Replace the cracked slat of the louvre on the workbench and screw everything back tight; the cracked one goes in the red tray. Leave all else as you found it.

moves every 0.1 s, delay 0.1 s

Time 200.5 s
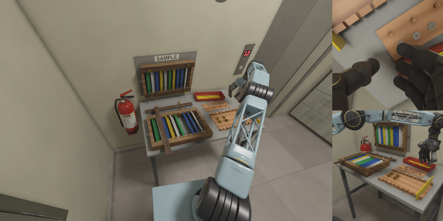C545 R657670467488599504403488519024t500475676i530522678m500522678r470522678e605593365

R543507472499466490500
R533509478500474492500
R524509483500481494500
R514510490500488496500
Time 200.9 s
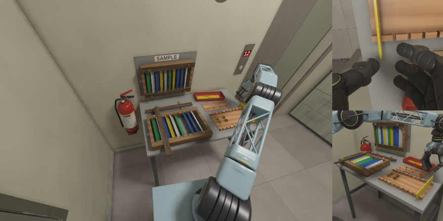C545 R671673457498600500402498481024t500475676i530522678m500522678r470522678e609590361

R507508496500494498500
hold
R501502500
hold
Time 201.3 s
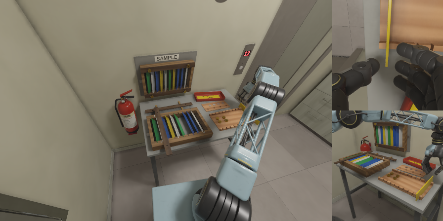C545 R673675456500600500403500476024t500475676i530522678m500522678r470522678e610589361

hold
hold
R501501494
R503502486500500501500e500485493
R506504474500500502500
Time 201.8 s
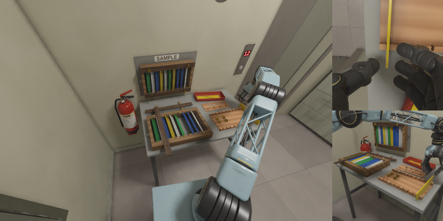C545 R674676454499600500403499476024t500475676i530522678m500522678r470522678e610586359

R508506466499500503500
R510508461499500504500
R510508462499500504500
R508511468499500503500
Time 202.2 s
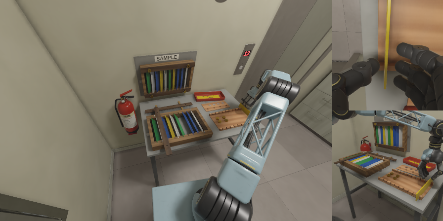C545 R677679438494600499403494476024t500475676i530522678m500522678r470522678e613577352

R505512477499500502500
R502514488499500502500
R502513495
R500510499
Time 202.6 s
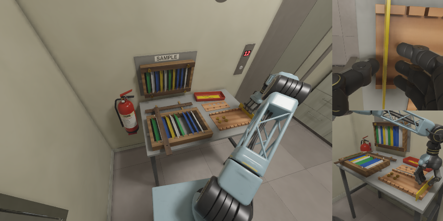C545 R678684433492600498403492476024t500475676i530522678m500522678r470522678e616576349

R500506500
hold
R500501500
hold
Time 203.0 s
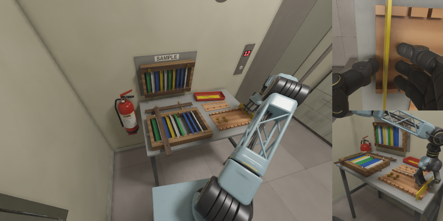C545 R678686433492600498403492476024t500475676i530522678m500522678r470522678e616577349

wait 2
R500501500t500501500i500499500m500499500r500499500
Rt500505500i500495500m500495500r500496500
R500501500
Rt500505500i500495500m500495500r500496500
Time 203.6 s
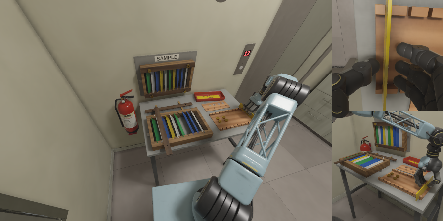C545 R678686433492600498403492476020t500477676i530520678m500520678r470520678e616577349

Rt500505500i500495500m500495500r500496500
R500500500t500505500i500495500m500495500r500496500
Rt500505500i500495500m500495500r500496500
Rt500505500i500495500m500495500r500496500
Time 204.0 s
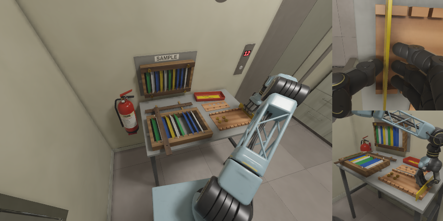C545 R678686433492600498403492476009t500482676i530514678m500514678r470516678e616577349

Rt500505500i500495500m500495500r500496500
Rt500505500i500495500m500495500r500496500
Rt500499500i500499500m500499500r500496500
Ri500500499m500500499r500495500
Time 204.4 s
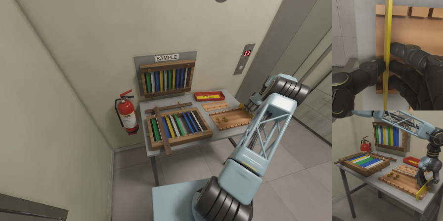C545 R678686433492600498403492476002t500486676i530510679m500511679r470512678e616577349

Rt500505498i500497499m500497499r500499499
Rt500514495i500493498m500493498r500496498
Rt500521491i500489496m500489496r500493497
Rt500522490i500488495m500488495r500491496
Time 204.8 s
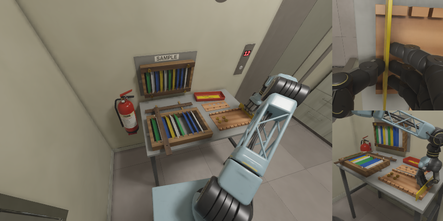C545 R678686433492600498403492476000t500486676i530510678m500510678r470511678e616577349

Rr500490496
R500499500m500487495
R500497500
R500494500i500488495
R500490500
